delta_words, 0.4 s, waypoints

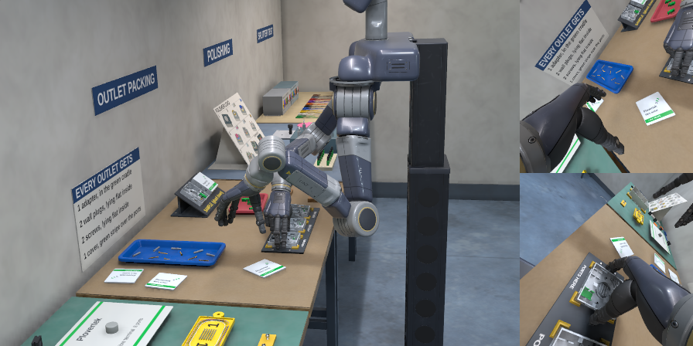R 40 735 1824, 0 100 0, -21 0 -98, 96, tips 15 -10 124, 24 104 125, 6 104 126, -10 42 58, -22 40 52. L -64 592 1568, 0 100 0, 75 0 -66, 96, tips 15 12 123, 21 -106 124, 4 -106 125, -13 -107 122, -28 -104 102. Base. Camera 756, -1 28 96, 100 4 0

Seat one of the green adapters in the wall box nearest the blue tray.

R up 7 near 1t500498500i500502500m500502500r500500505l501499505 L right 0 B500500500
